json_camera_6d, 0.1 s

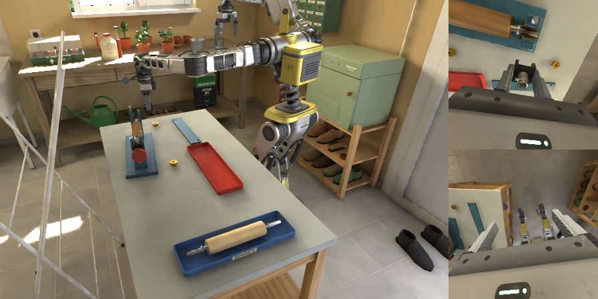R 14 -641 1681, 0 86 51, 77 -33 55, 110. L -358 -208 1403, 0 86 51, -27 -49 83, 36. Base. Camera 720, 0 -86 -51
{"right": {"position": [0.014, -0.641, 1.681], "rotation": [-0.640, -0.394, 0.660, 0.768, -0.326, 0.551], "gripper": 0.110}, "left": {"position": [-0.358, -0.208, 1.403], "rotation": [-0.962, 0.135, -0.239, -0.275, -0.489, 0.828], "gripper": 0.036}, "base": [0.000, 0.000, 0.000]}

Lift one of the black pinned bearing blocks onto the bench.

{"right": {"position": [0.014, -0.641, 1.681], "rotation": [-0.640, -0.394, 0.660, 0.768, -0.326, 0.551], "gripper": 0.110}, "left": {"position": [-0.337, -0.172, 1.433], "rotation": [-0.962, 0.139, -0.237, -0.274, -0.492, 0.826], "gripper": 0.000}, "base": [0.000, 0.000, 0.000]}
